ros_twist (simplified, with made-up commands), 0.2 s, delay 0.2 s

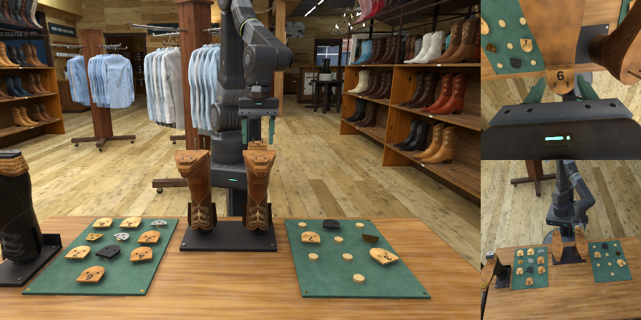R 380 209 1003, 0 0 -100, 28 -96 0, 64. Base. Camera 1266 435 1209, -92 -29 -28, -30 95 -1

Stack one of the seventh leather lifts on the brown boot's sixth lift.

twist: {linear: {x: -0.015, y: 0.161, z: 0.061}, angular: {x: 0.00, y: -0.01, z: -0.07}}
gripper: {position: 0.064}
cmd_vel: {linear: {x: 0.000, y: 0.000}, angular: {z: 0.00}}
